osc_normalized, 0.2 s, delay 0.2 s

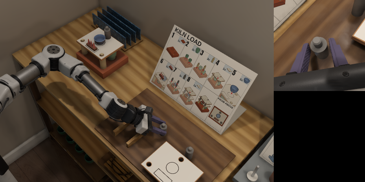R 590 -537 51, 36 -72 -59, -89 -46 1, 38. Base. Camera -99 -782 1154, 57 30 -77, 45 -89 -1

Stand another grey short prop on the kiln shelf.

[0.000, -0.002, -0.001, 0.000, 0.000, 0.000, 0.44, 0.000, 0.000, 0.000]
